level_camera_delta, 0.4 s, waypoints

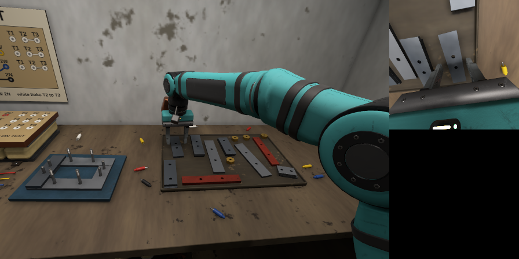R -40 425 670, 0 100 0, -98 0 -21, 56. Camera 465, 3 48 87, 100 -7 0

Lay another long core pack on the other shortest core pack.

R500520502
